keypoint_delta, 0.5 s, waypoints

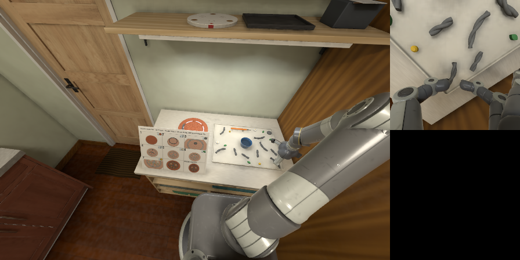R 553 789 401, 8 99 8, 71 -12 70, 19, tips 0 -23 158, 30 125 157, 0 20 160, -30 122 159. Base. Camera 1702, 0 77 63, 100 0 0

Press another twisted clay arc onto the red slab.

R489536513504500503498501497t500500500i500499501m500500500r500504496 B500500500
